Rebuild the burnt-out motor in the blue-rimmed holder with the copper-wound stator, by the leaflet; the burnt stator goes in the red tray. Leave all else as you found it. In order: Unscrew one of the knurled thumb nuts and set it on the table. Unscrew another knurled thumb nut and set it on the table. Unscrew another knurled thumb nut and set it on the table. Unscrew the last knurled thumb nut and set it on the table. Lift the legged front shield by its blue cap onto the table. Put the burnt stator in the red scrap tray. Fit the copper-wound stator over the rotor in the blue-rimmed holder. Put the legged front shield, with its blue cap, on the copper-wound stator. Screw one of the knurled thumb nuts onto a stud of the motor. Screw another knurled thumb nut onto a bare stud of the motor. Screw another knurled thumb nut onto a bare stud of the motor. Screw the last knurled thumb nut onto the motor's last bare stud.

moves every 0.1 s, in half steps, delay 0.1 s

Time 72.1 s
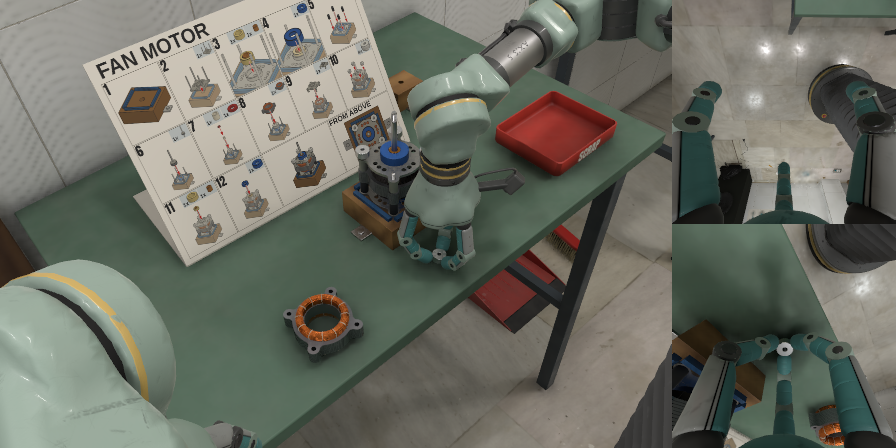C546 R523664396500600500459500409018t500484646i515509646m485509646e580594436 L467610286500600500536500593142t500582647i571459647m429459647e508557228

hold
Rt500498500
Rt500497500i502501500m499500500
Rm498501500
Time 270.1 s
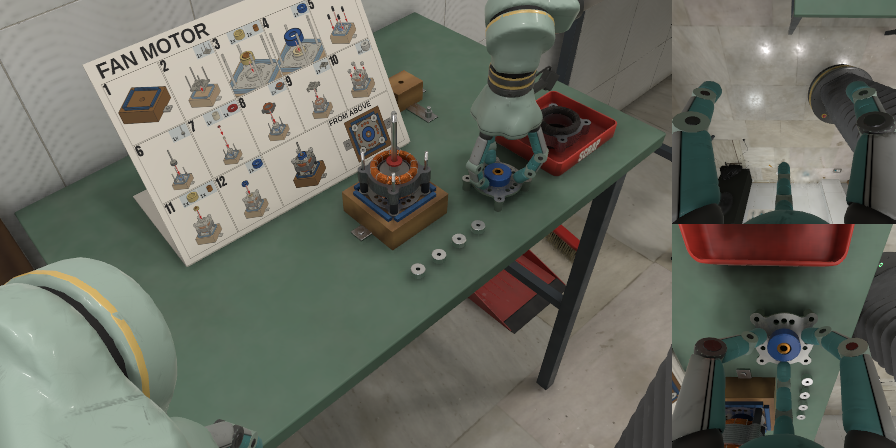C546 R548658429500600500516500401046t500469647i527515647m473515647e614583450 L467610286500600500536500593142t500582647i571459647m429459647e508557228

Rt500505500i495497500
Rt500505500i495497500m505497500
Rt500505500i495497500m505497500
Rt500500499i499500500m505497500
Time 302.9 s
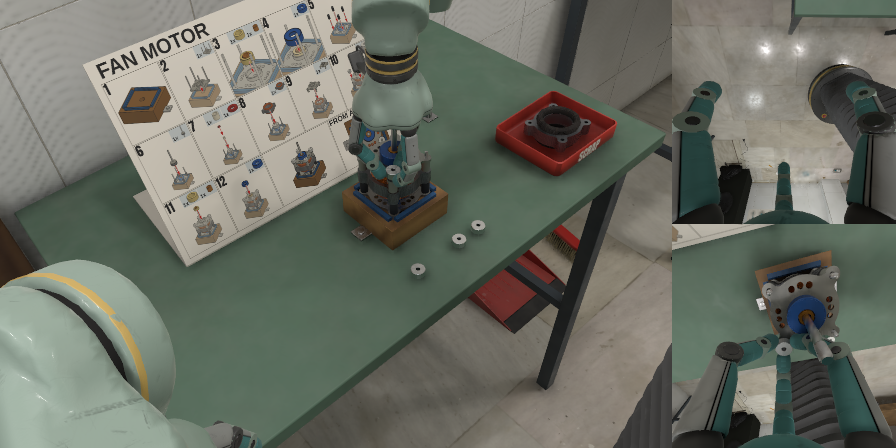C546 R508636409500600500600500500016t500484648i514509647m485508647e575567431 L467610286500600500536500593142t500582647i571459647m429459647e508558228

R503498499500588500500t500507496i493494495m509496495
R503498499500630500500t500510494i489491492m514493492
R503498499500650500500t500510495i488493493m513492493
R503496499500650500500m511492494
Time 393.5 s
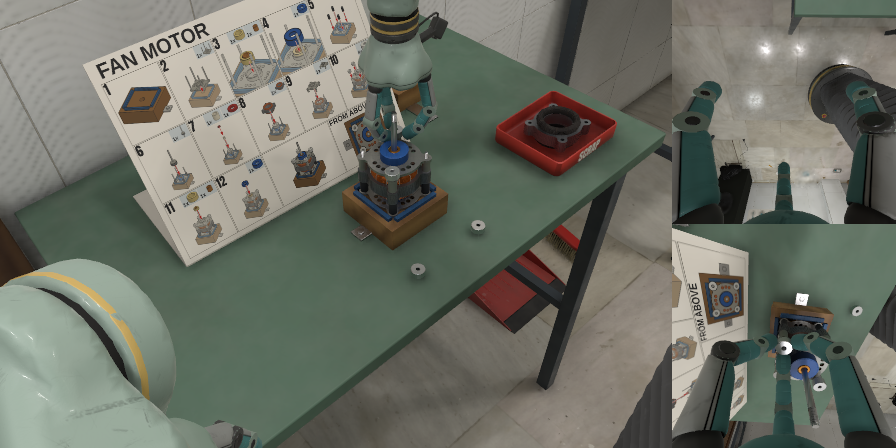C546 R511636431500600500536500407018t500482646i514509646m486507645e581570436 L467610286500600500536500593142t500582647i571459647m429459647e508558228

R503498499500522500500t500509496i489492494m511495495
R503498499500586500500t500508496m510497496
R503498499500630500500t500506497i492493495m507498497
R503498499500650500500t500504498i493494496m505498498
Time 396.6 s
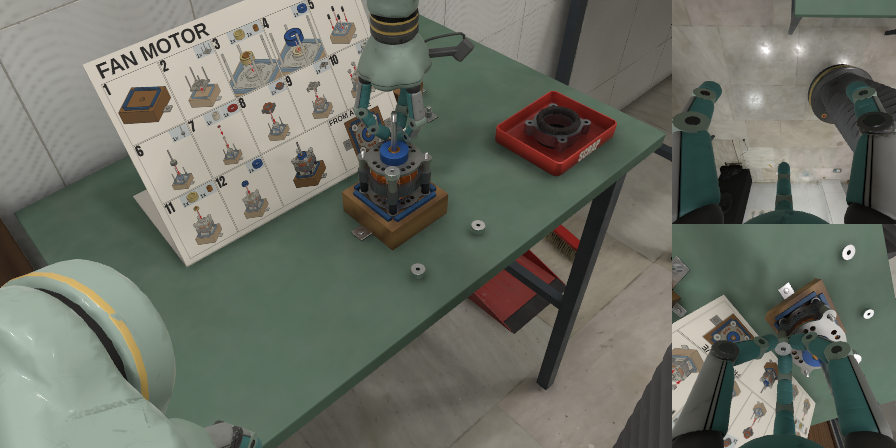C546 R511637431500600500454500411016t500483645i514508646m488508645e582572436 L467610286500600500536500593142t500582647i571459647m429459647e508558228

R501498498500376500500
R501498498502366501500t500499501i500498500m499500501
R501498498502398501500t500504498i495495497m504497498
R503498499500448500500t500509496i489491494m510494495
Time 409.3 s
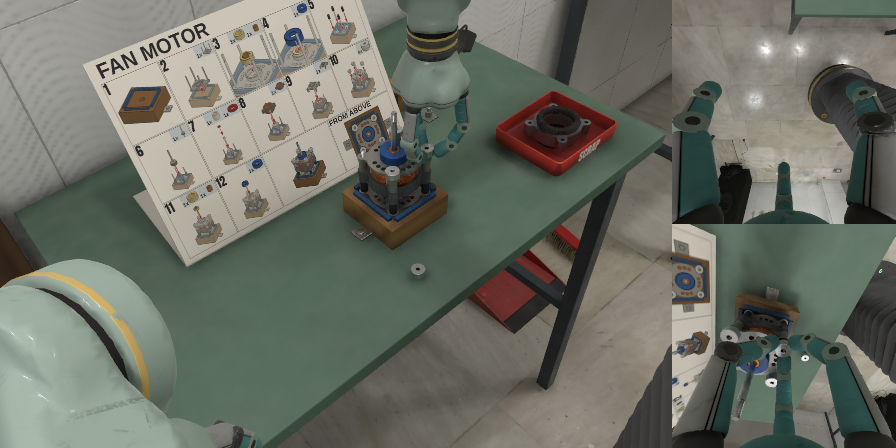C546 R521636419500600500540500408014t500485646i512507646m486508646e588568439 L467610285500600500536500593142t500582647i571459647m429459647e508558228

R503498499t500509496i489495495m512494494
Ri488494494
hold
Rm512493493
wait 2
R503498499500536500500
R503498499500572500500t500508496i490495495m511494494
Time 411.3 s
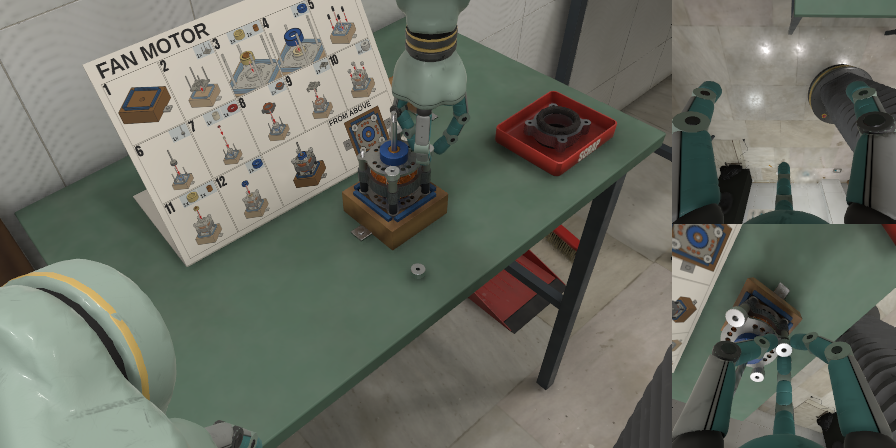C546 R520636419500600500582500442017t500484647i514509647m485508646e588567439 L467610286500600500536500593142t500582647i571459647m429459647e508558228

R502498497500522500500t500502498i496497498m504499498
R503498499500586500500t500507496i491494495m508497495
R503498499500630500500t500510496i487492493m511494493e496510500
R503498499500650500500t500508497i489495495m508495496
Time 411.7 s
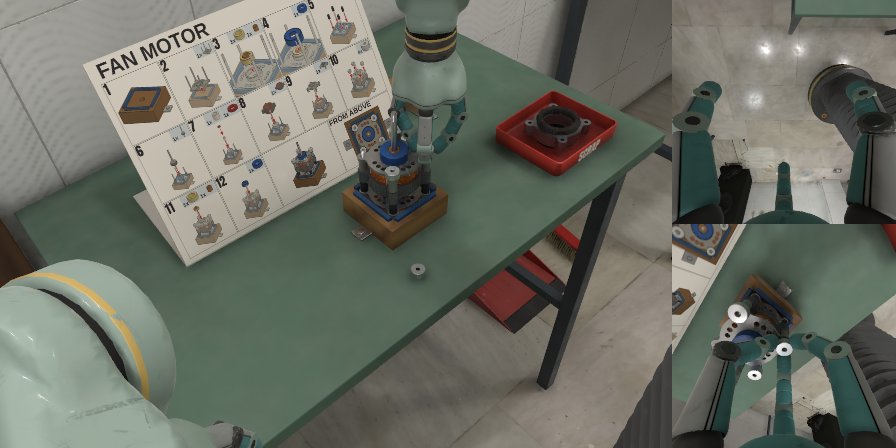C546 R520636419500600500562500422014t500485646i514507646m487507645e588568439 L467610286500600500536500593142t500582647i571459647m429459647e508558228

R503496499500658500500i488495494m509494495
R503496499500652500500t500506497i490496495m507496496
R503496499500612500500t500502499i497498499m503499499
R503496499500556500500t500499500i501500500m500501500
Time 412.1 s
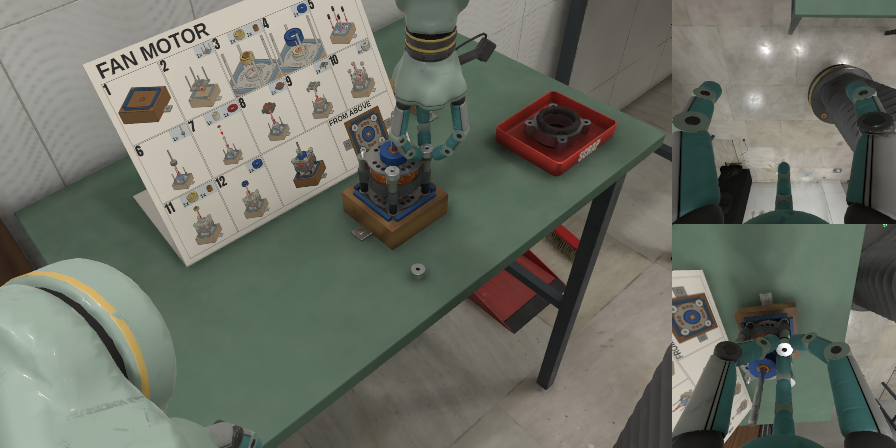C546 R520636419500600500487500401015t500485646i514508646m487507646e588570439 L467610286500600500536500593142t500582647i571459647m429459647e508558228

R504496498500478500500t500499500i501500500m499501500
R504498498500414500500
R501498498500370500500
R501498498500350500500
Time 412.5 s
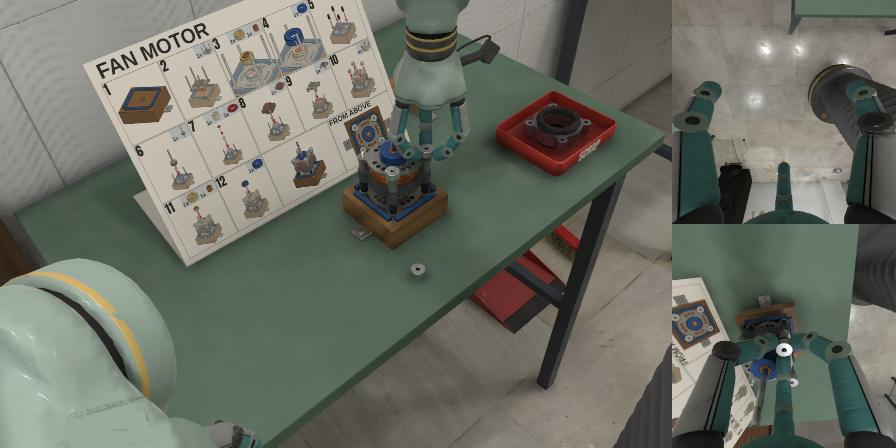C546 R520636419500600500515500401018t500483646i515508646m485508646e588569439 L467610286500600500536500593142t500582647i571459647m429459647e508558228

R501498498502342501500
R503496499501348503500t500499500i500501500m503499500
R503496499500388500500m503499501
R503496499500444500500t500501500i498499499m501500500
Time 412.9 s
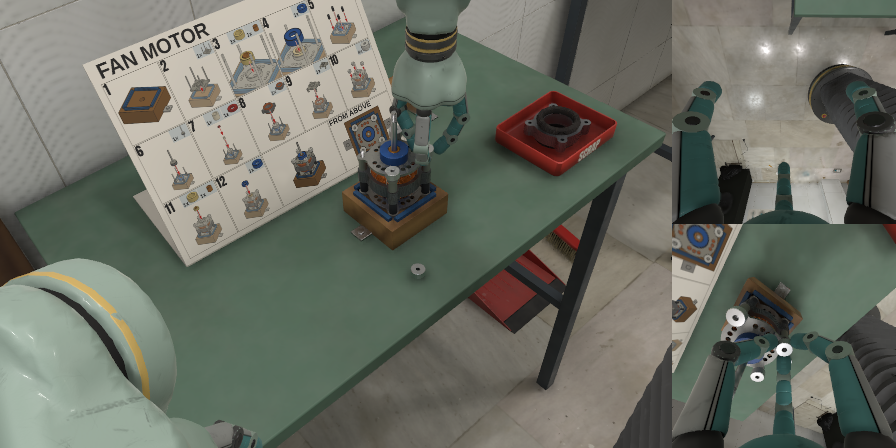C546 R520636419500600500577500437018t500483646i515509647m486508646e588568439 L467610286500600500536500593142t500582647i571459647m429459647e508558228

R503498499500522500500t500505498i493496497m505497497
R503498499500588500500t500508496i489493494m509495494e494506498
R503498499500632500500t500506498i492495496m507496496
R503498499500650500500t500505498
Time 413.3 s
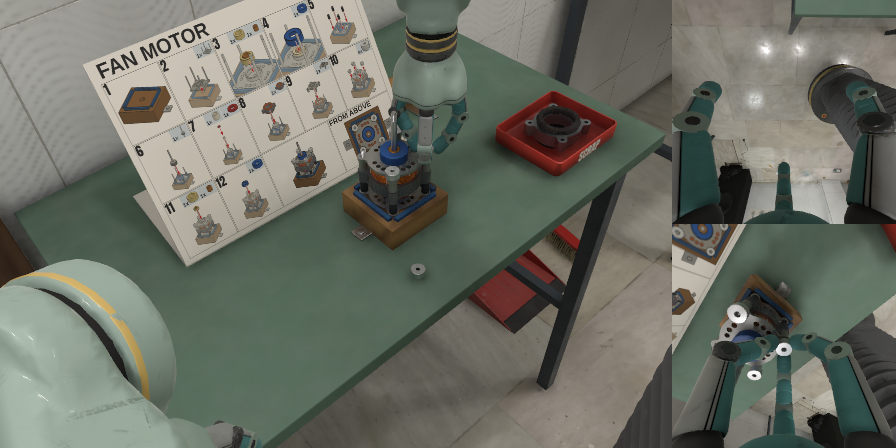C546 R520636419500600500570500428015t500485645i513508646m487508646e588568439 L467610286500600500536500593142t500582647i571459647m429459647e508558228

R503496499500658500500t500506498i492496496m507495496
R503496499500652500500t500505498i493496497m506496497
R503498499500612500500t500502499i498499499m502499499
R503498499499556502500t500499500i501500500m499500500
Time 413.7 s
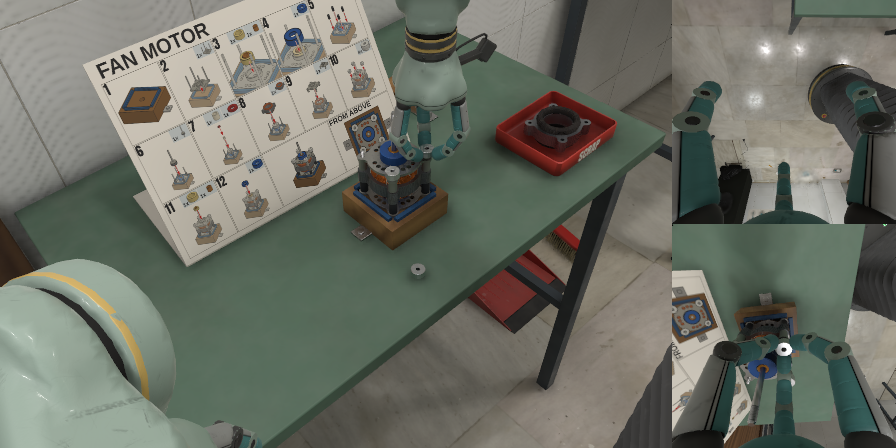C546 R520636419500600500494500400015t500485646i514508646m487508646e588570439 L467610286500600500536500593142t500582647i571459647m429459647e508558228

R503498499500478500500m499500500
R503498499500412500500
R501496498500370500500
R501496498500350500500
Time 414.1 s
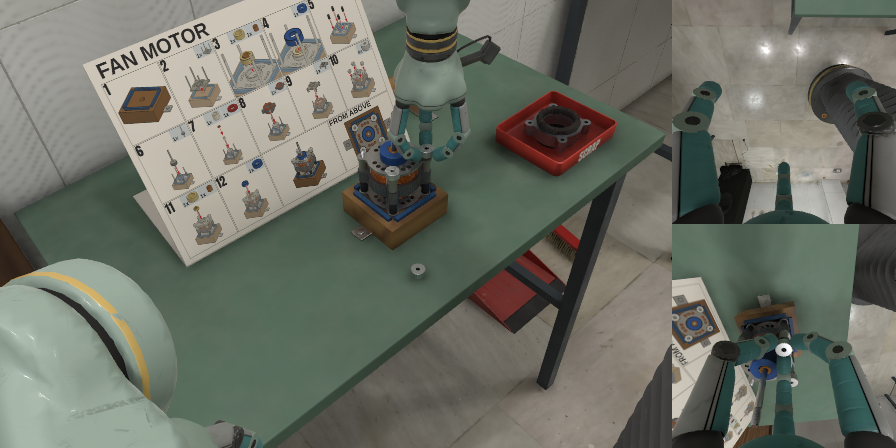C546 R521636419500600500505500400018t500483646i515508646m485508646e588570439 L467610286500600500536500593142t500582647i571459647m429459647e508558228

R501496498500342500500
R503498499502348501500t500499501i497499501m503499501
R503498499502388501500t500501500i499500500m501500500e494486494
R503498499500444500500t500504498i494496497m506497497
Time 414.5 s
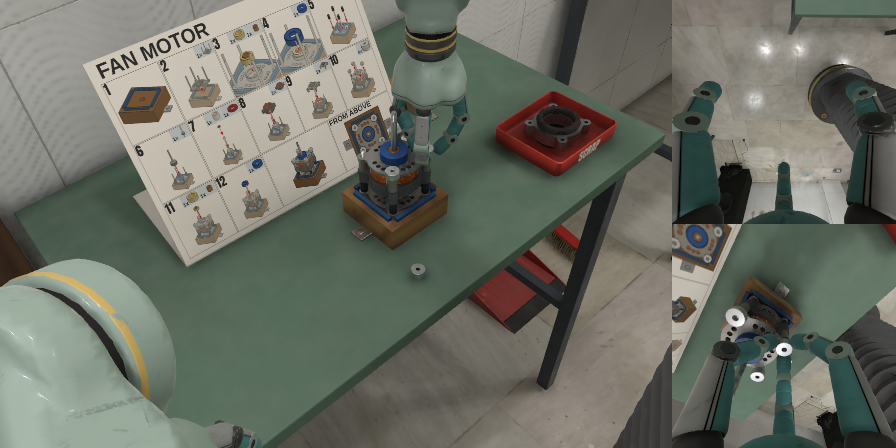C546 R520636419500600500582500442018t500483647i514509647m486508647e588567439 L467610286500600500536500593142t500582647i571459647m429459647e508558228

R501498498500522500500t500508496i490494494m510495494
R501498498500588500500
R501496498499630502500i492495495
R503496499499650502500i491495495m508495496
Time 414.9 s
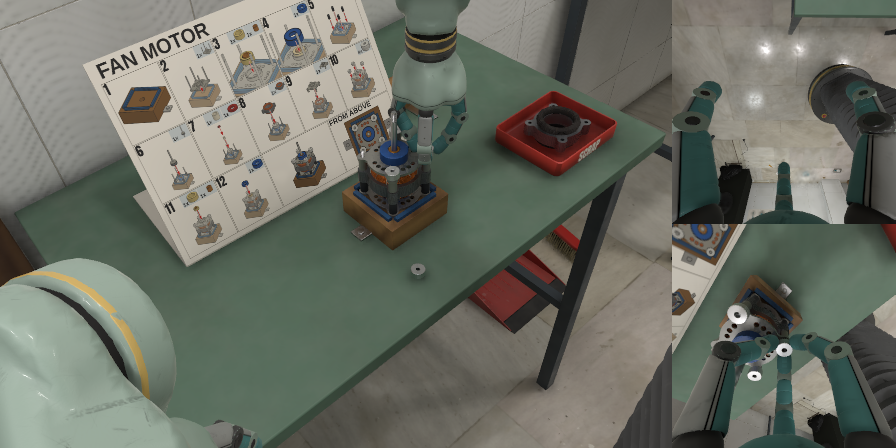C546 R520636419500600500570500428015t500485645i514508646m488508646e588567439 L467610286500600500536500593142t500582647i571459647m429459647e508558228

R503496499499658502500t500507497i489495494m509493495
R503496499500652500500t500505498i491497496m507495496
R503496499500612500500t500502499i497499499m502498499
R501496498500556500500t500499500i501500500m500501500
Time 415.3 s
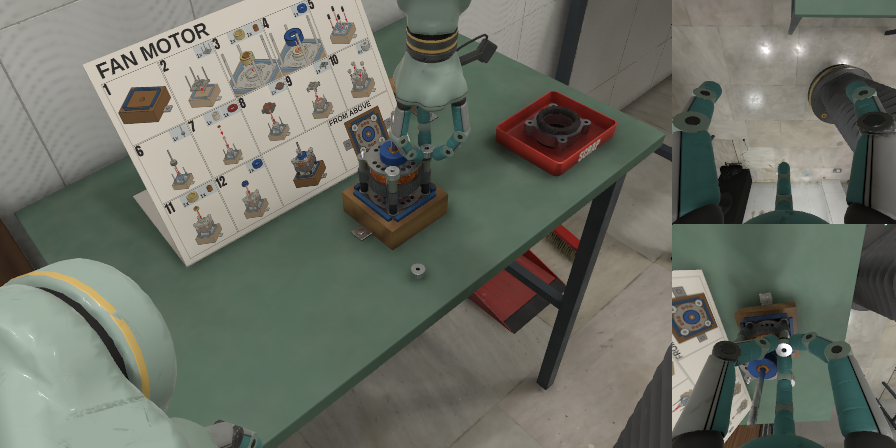C546 R520636419499600500494500400015t500484646i514507646m488508646e588570440 L467610286500600500536500593142t500582647i571459647m429459647e508558228

R503496499500478500500
R503496499500414500500
R503496499500370500500
R503498499500350500500e494478491
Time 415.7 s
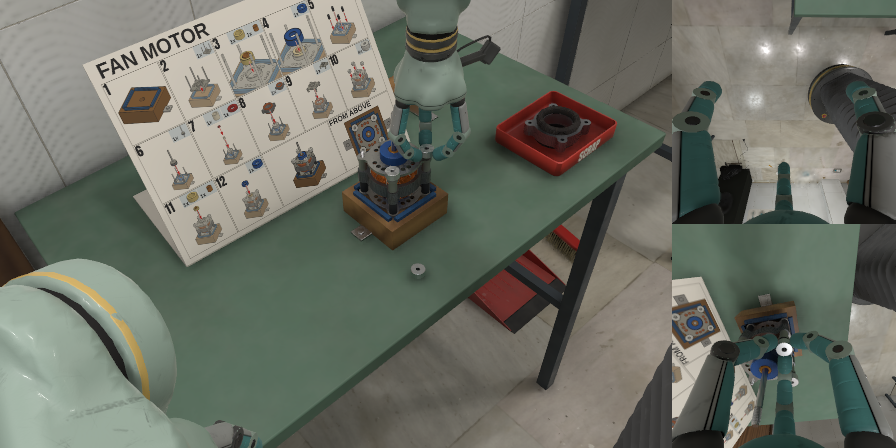C546 R520636419499600500505500400018t500483646i515508646m486509646e588570440 L467610286500600500536500593142t500582647i571459647m429459647e508558228

R501498498500342500500t500501500i499500500
R503498499502348501500t500502501i501501501m499500501
R501496498502388501500t500503501
R503498499500444500500t500501499i496498498m503497498
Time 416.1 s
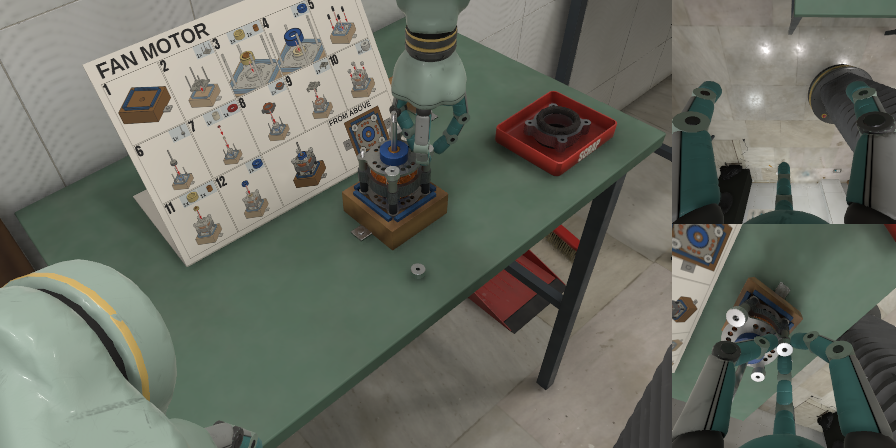C546 R520636419499600500577500436018t500484646i516509647m485509647e588567439 L467610286500600500536500593142t500582647i571459647m429459647e508558228

R504498498500522500500t500504497i491495496m509495495
R503498499500588500500t500504497
R503496499500630500500i493497497
R503496499500650500500m506496497
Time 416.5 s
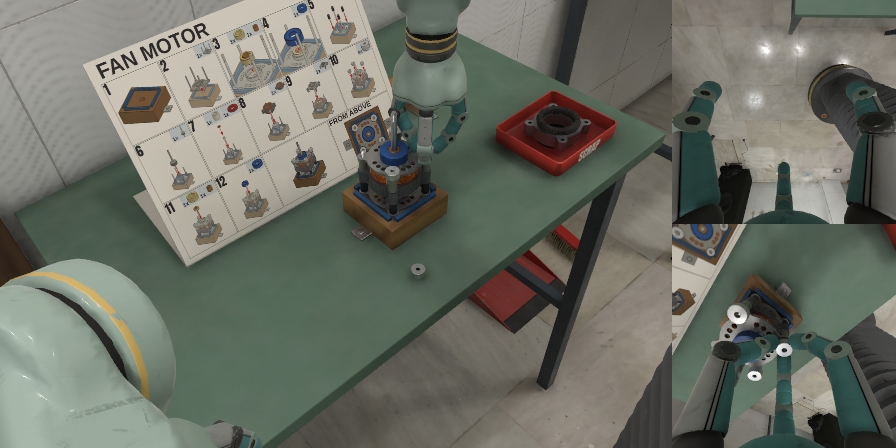C546 R520636419500600500562500422015t500484646i514507646m487508646e588568439 L467610286500600500536500593142t500582647i571459647m429459647e508558228

R503496499500650500500t500505497i492497496m507495496
R503496499500638500500t500506497i491497495m508494495
R503496499500598500500t500507497i489496495m510494495
R503496499500556500500
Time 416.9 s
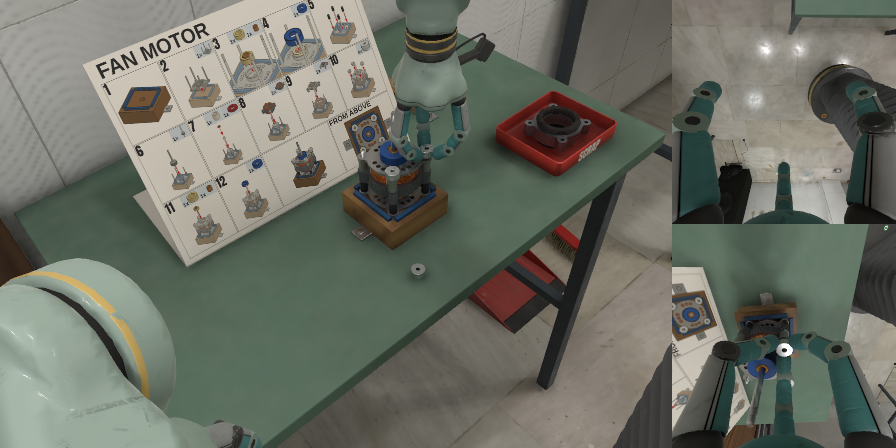C546 R520636419500600500498500400015t500485645i514507645m487507645e588570439 L467610286500600500536500593142t500582647i571459647m429459647e508558228

Rt500505498i492497496m508495496
Rt500504498i494498497m505496497
hold
Rt500505498i492497496m506495497
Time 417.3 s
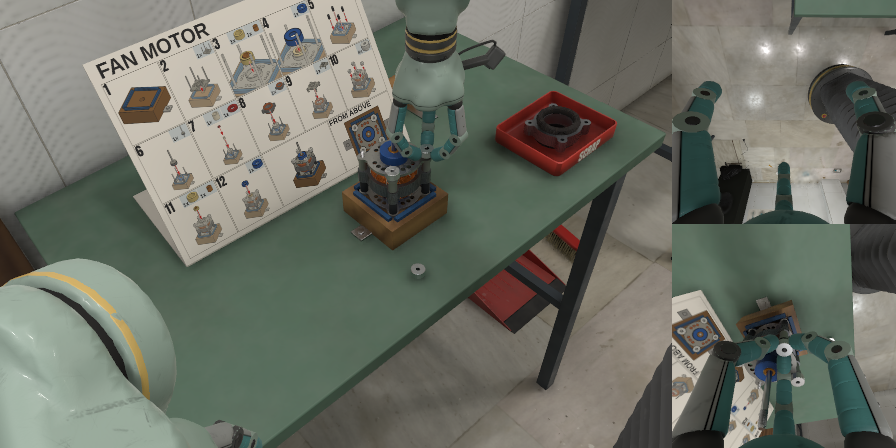C546 R520636419500600500482500402015t500484645i514507646m487508646e588570439 L467610286500600500536500593142t500582647i571459647m429459647e508558228

Rt500504498i493497497m505496497
Rt500501499i498499499m502498499
R501496498500492500500t500499500i501500500m499500500
R501496498500458500500
R501496498500418500500
R503496499500380500500t500501500m501500500
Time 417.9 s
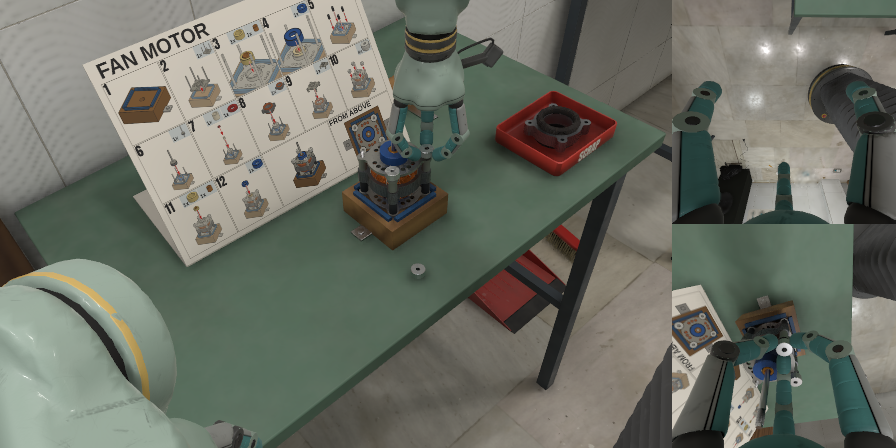C546 R520636419500600500500500400018t500483646i516508646m485508646e588570439 L467610286500600500536500593142t500582647i571459647m429459647e508558228

R503496499500358500500
R503498499500346500500i498499500
R503498499500350500500t500499501i499501500m501500500
R504498498500390500500t500503499i495499498m505497498
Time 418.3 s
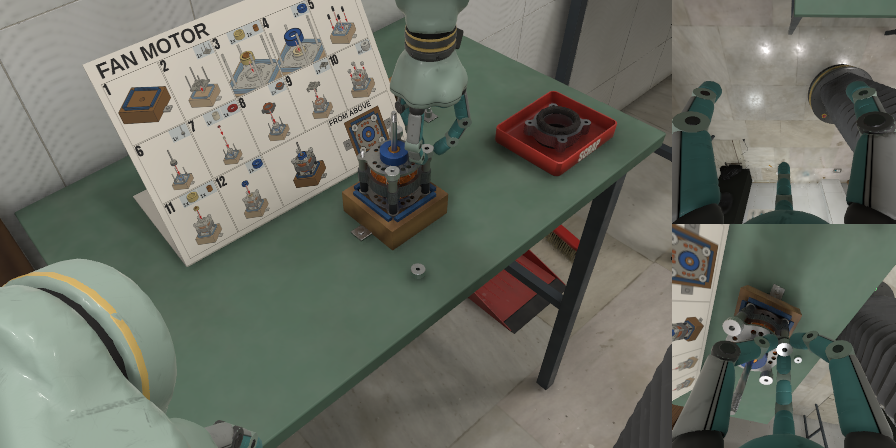C546 R520636419500600500571500430018t500483646i515508646m485508646e588568439 L467610286500600500536500593142t500582647i571459647m429459647e508558228

R503498499500444500500t500506497i491495495m510495495
R503498499500522500500t500508496i489493494m512494493
R503496499500586500500m511495494e494504498
R503496499499630502500
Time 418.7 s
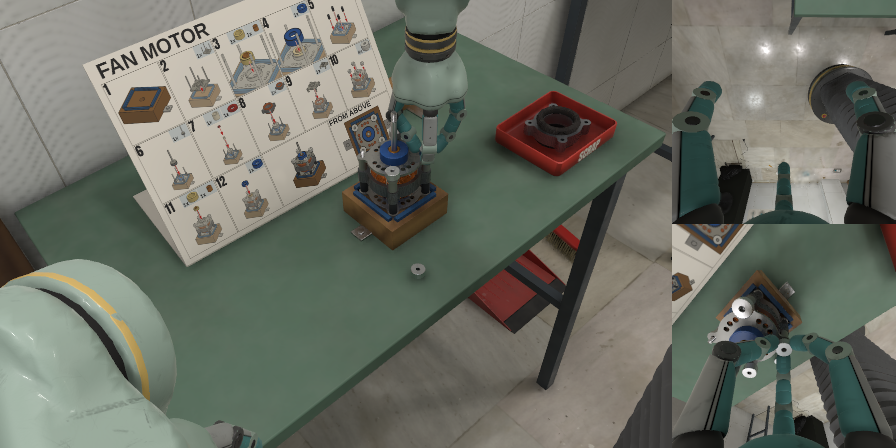C546 R520636419500600500581500441014t500485645i513508645m487507646e588567439 L467610286500600500536500593142t500582647i571459647m429459647e508558228

R503496499500650500500m510494495
R503496499500658500500i490495495
R503496499500652500500t500505498i492496496m507495496
R503496499500612500500t500502499i497499499m502498499
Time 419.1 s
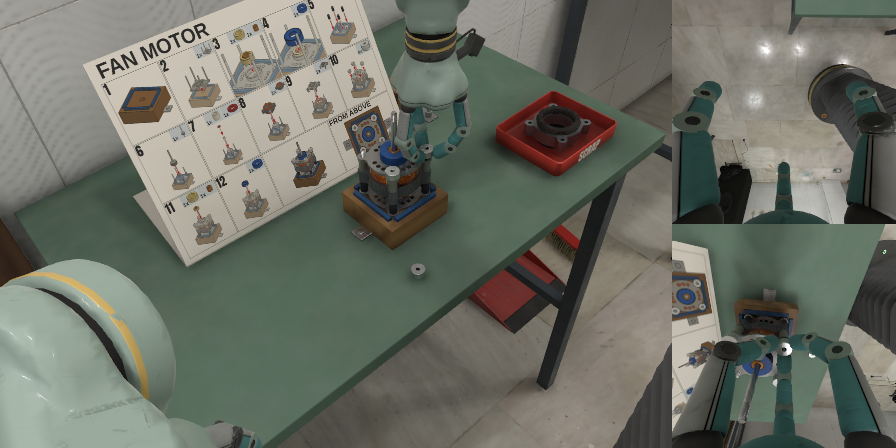C546 R520636419500600500514500401014t500485645i514508645m487508646e588569439 L467610286500600500536500593142t500582647i571459647m429459647e508558228

R503496499500556500500t500499500i501500500m499500500
R503496499500478500500
R503498499500414500500m501500500
R503498499502370501500t500501500i499500500
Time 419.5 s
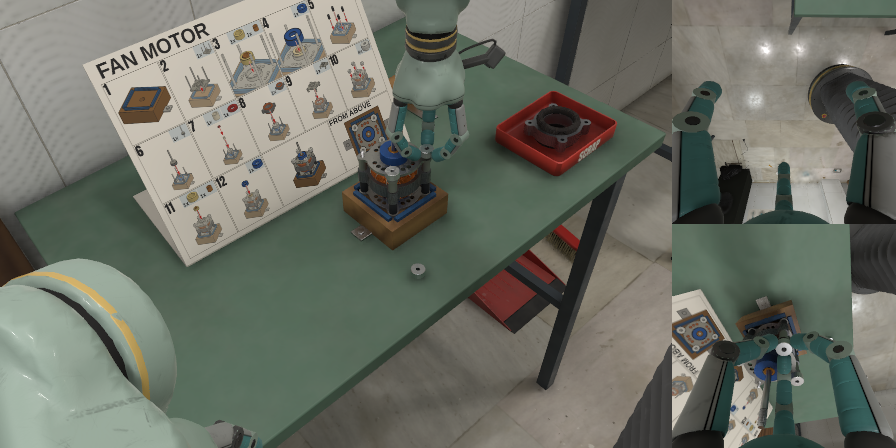C546 R520636419500600500496500400018t500483646i515508646m486508646e588570440 L467610286500600500536500593142t500582647i571459647m429459647e508558228

R501498498502350501500
R501496498502342501500m502500499
R503498499500348500500t500499501i501500501m501500500
R503496499500388500500t500502499i496497498m505497498
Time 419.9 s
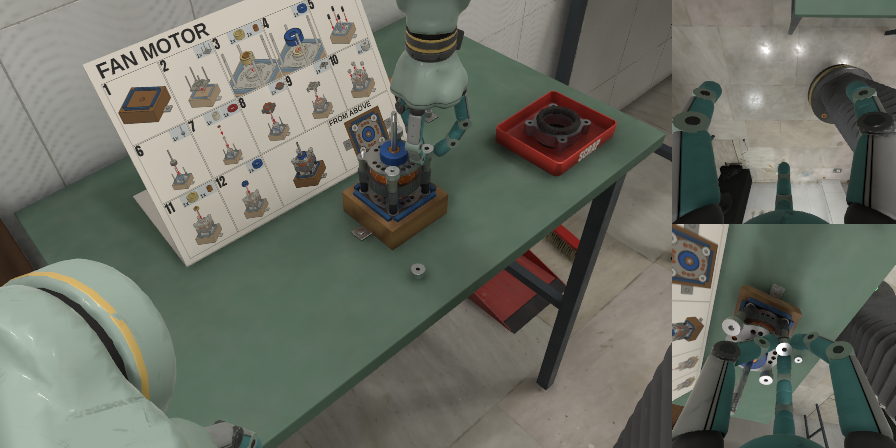C546 R520636419500600500571500430018t500483646i515509646m486509646e588568439 L467610286500600500536500593142t500582647i571459647m429459647e508558228

R503498499500444500500t500506497i491494495m509494495
R503498499500522500500t500509496i488493494m512493493e493498496
R503496499500588500500t500506497i492495496m510495495
R503496499500630500500
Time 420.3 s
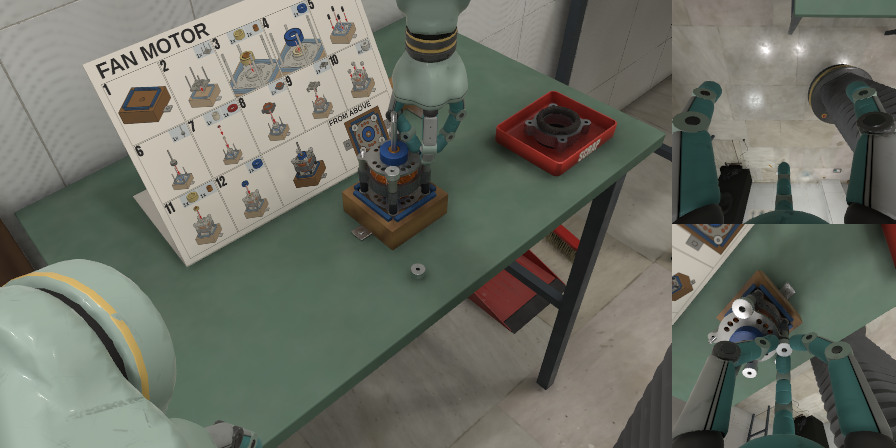C546 R520636419500600500581500441014t500485645i514507645m487507646e588567439 L467610286500600500536500593142t500582647i571459647m429459647e508558228

R503496499500650500500i491496496
R503496499500658500500t500507497i490496495m511494494
R501496498500652500500t500505498i492497497m508495496
R501496498500612500500t500502499i497499499m503498499
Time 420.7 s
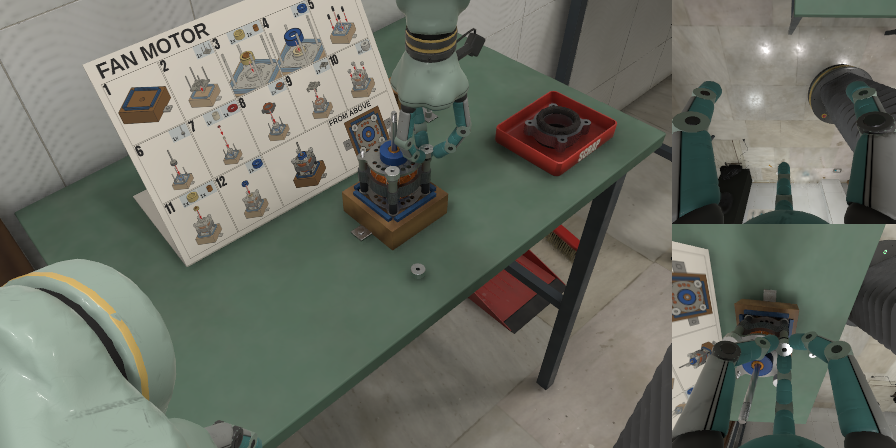C546 R520636419500600500514500401014t500485645i514507646m488508646e588569439 L467610286500600500536500593142t500582647i571459647m429459647e508558228

R503496499500556500500t500499500i501500500m499500500
R503496499500478500500
R503498499500412500500
R501498498500370500500
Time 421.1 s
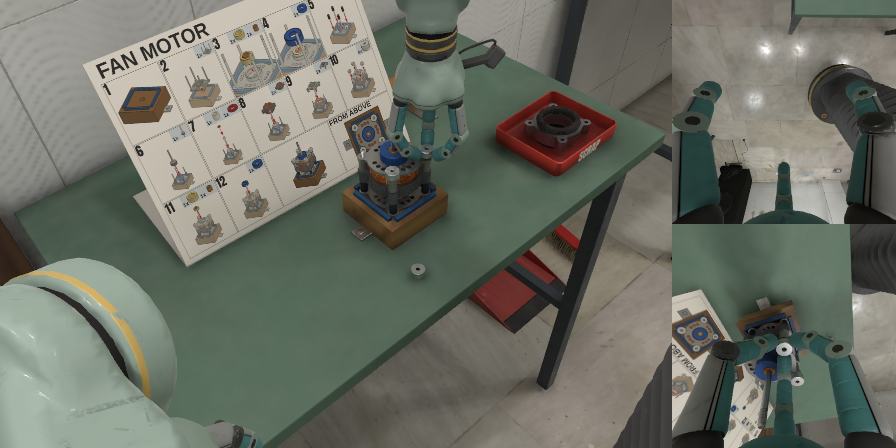C546 R520636419500600500496500400018t500483646i516507646m486508646e588570439 L467610286500600500536500593142t500582647i571459647m429459647e508558228

R501498498500350500500i499500500
R504498498500344500500
R503498499502348501500t500502501i500501500m500501500
R503496499500388500500t500500501
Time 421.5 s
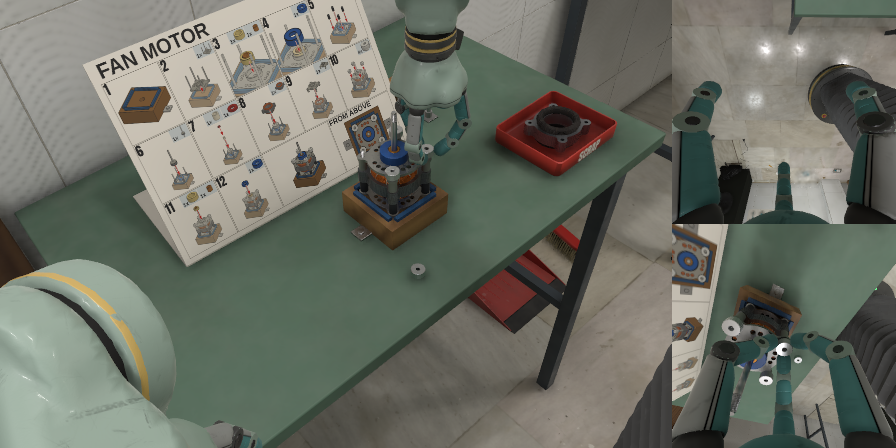C546 R520636419500600500563500422018t500483646i516508646m486508646e588568439 L467610286500600500536500593142t500582647i571459647m429459647e508558228

R501496498500444500500t500501499i496498498m504498498e494490494
R503496499500522500500t500505497i491495496m509495496
R503498499500586500500
R503496499499630502500t500503499i494497497m507497497
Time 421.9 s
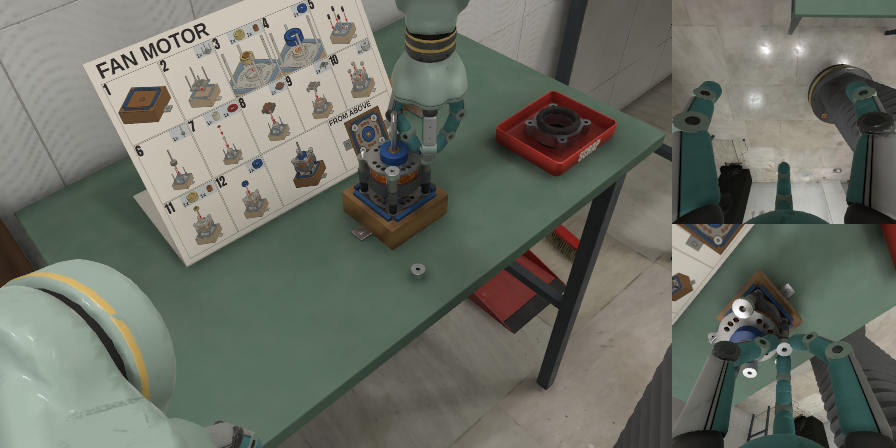C546 R520636419500600500576500435015t500484645i514507646m487507646e588567439 L467610286500600500536500593142t500582647i571459647m429459647e508558228

R503498499499650502500i493497497m507496497
R503496499500658500500t500505498i491497496m508495496
R503496499500652500500t500504498i493497497m506496497
R503496499500612500500t500501499i498499499m502499499
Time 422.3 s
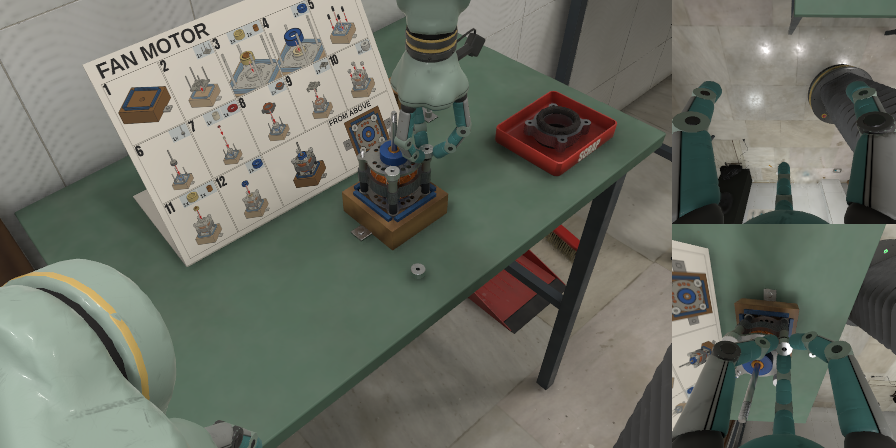C546 R520636419500600500514500401015t500484646i514507646m487507646e588569439 L467610286500600500536500593142t500582647i571459647m429459647e508558228

R503498499500556500500t500499500i501500500m499501500
R503498499500478500500
R503498499500414500500
R503498499500370500500
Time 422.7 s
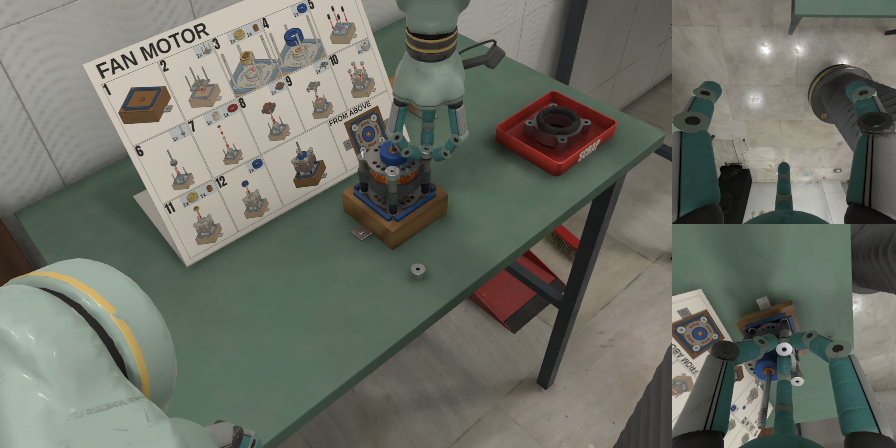C546 R520636419500600500489500401018t500483646i516507646m486508646e588571440 L467610286500600500536500593142t500582647i571459647m429459647e508558228

R503496499500350500500i499500500e495478492
R501496498500342500500m502500500
R501496498502348501500t500502501i501502501m503499501
R501498498502388501500t500500501i498500499m502499499
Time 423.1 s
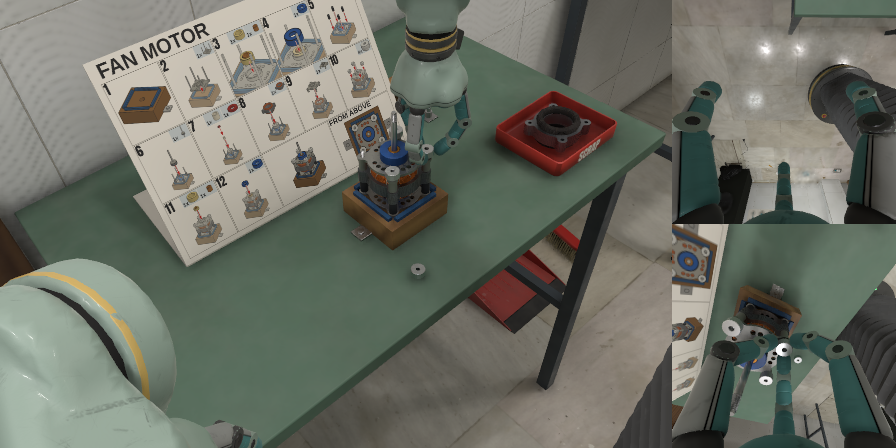C546 R520636419500600500563500423018t500483646i515508646m485508646e588568439 L467610286500600500536500593142t500582647i571459647m429459647e508558228

R503498499500444500500t500503498i493497497m506497496
R503498499500522500500t500507496i489493494m511494493
R503496499500588500500t500504497i493495496m507496496
R503496499500632500500
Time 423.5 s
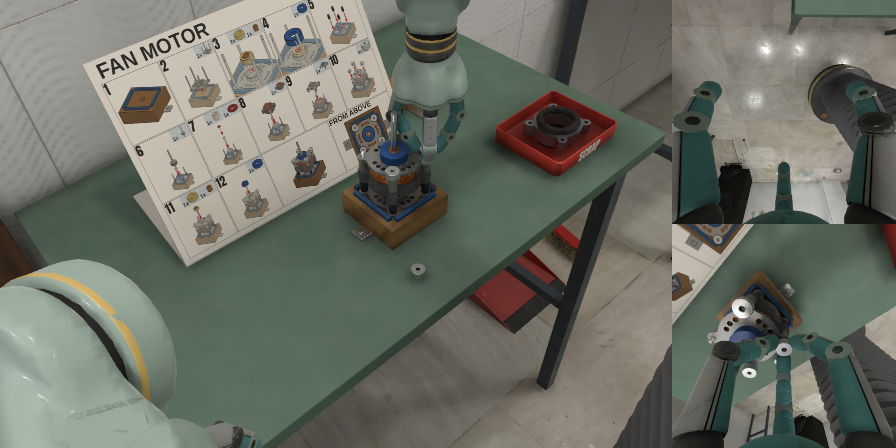C546 R520636419500600500576500435015t500485645i514508645m487508645e588567439 L467610286500600500536500593142t500582647i571459647m429459647e508558228

R503496499500650500500
R503496499500656500500t500505498i492496496m507495496
R502496501500652500500t500504498i493497497m506496497
R503496499500612500500t500501499i498499499m502499499
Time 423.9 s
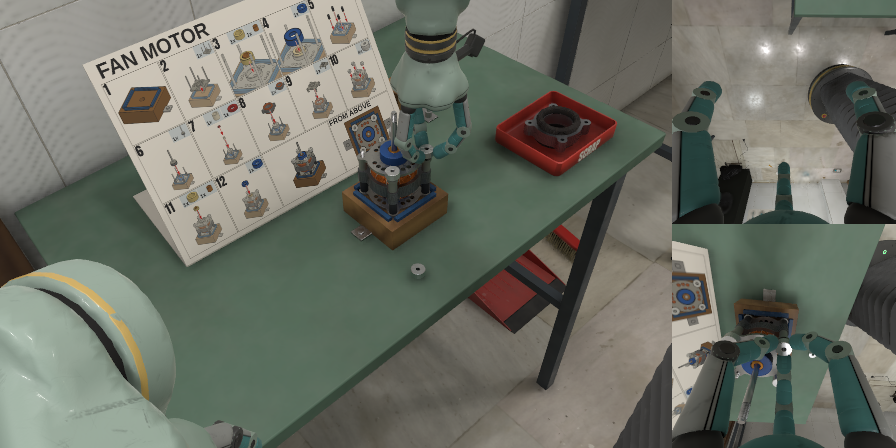C546 R520636419500600500514500401015t500484645i514507645m487508645e588569439 L467610286500600500536500593142t500582647i571459647m429459647e508558228

R503496499500556500500t500501500i499500500m501500500
R503496499500478500500t500501500i499500500m500499500
R503496499500414500500t500501500i499500500
R503496499500370500500m501499499
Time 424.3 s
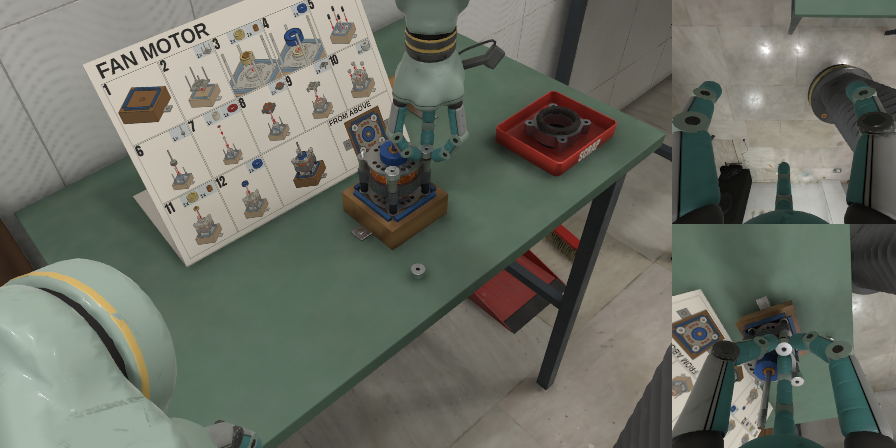C546 R520636419500600500496500400017t500484645i515508646m486508646e588570439 L467610286500600500536500593142t500582647i571459647m429459647e508558228

R503496499502350501500
R501498498500342500500i499498499m502500499
R502498497500348500500t500499501i499499500m501500500e491484492
R503498499500388500500t500502499i495497498m506498498
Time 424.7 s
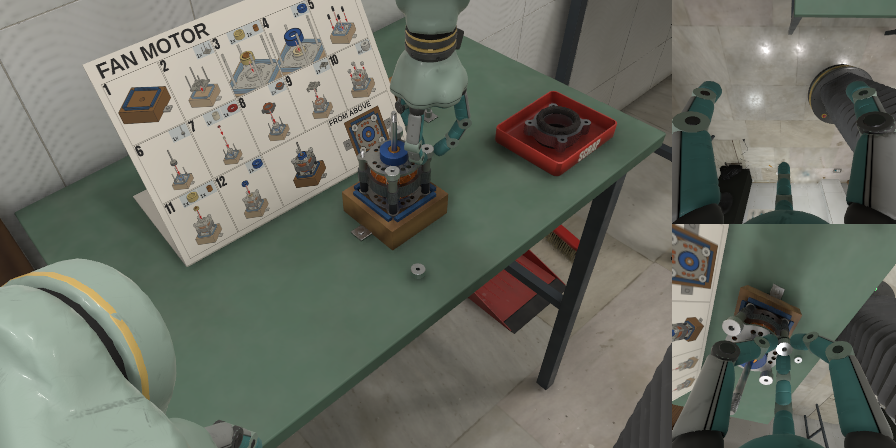C546 R520636419500600500563500423017t500484645i515508646m485507646e588568439 L467610286500600500536500593142t500582647i571459647m429459647e508558228

R503498499499444502500t500506497i490494495m510495495
R502498501499522502500t500508496i489492493m511494494
R502498501500586500500t500504498i494495496m506497497
R502496501500630500500i494495497m506497497
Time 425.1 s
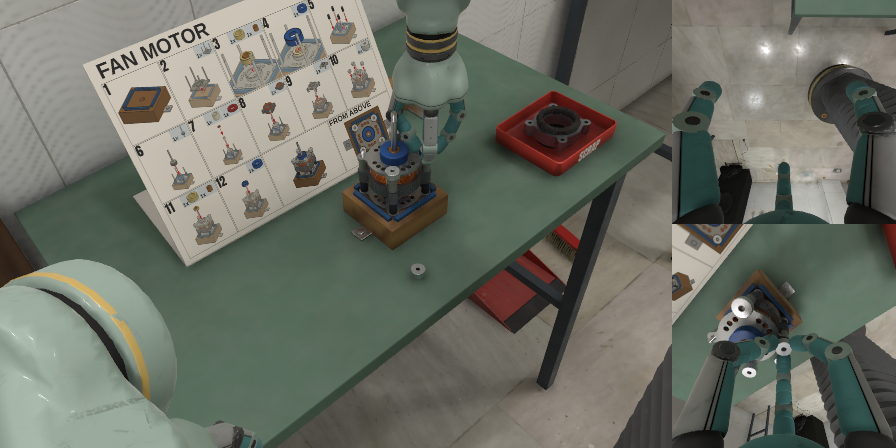C546 R520636419500600499581500441014t500484645i513508645m488507645e588567439 L467610286500600500536500593142t500582647i571459647m429459647e508558228

R502496501500650500500t500505498i493495496m507495496
R502496501500652500500t500506498i491494496m508494496
R503498499500640500500t500507497i489494494m509493495
R503498499500600500500
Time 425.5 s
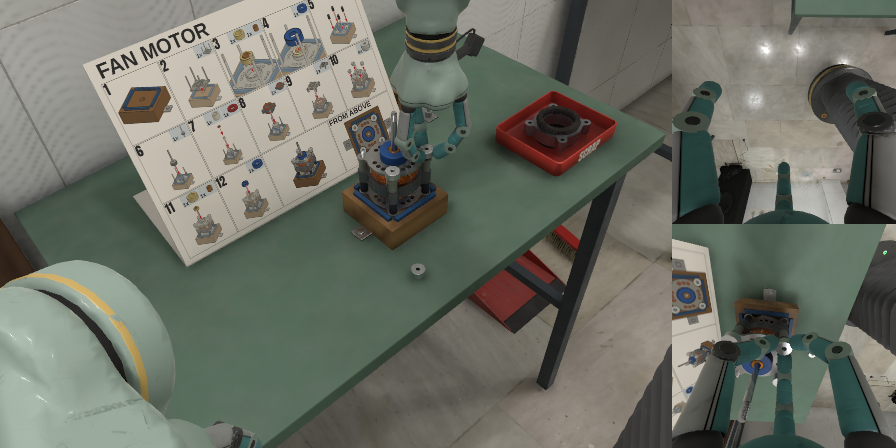C546 R520636419500600500516500401014t500484645i514508646m488508645e588569439 L467610286500600500536500593142t500582647i571459647m429459647e508558228

hold
Ri490494495m508493495
hold
hold
